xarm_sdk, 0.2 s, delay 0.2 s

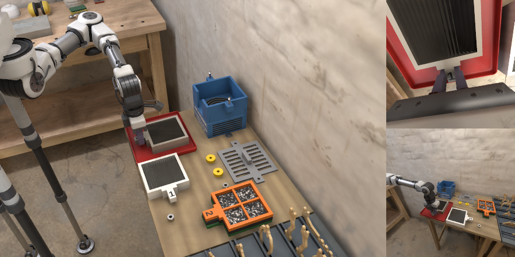R 552 -22 30, 0 0 -100, 19 -98 0, 19. Base. Camera 653 -978 865, 7 76 -65, 99 -14 -6
arm.set_servo_cartesian([552.2, -21.5, 30.0, 179.8, -0.2, 11.2])
arm.set_gripper_position(149)
base.move(0.0, 0.0, 0.0)

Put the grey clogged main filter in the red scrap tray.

arm.set_servo_cartesian([551.6, -20.7, 29.0, 179.8, -0.2, 11.2])
arm.set_gripper_position(257)
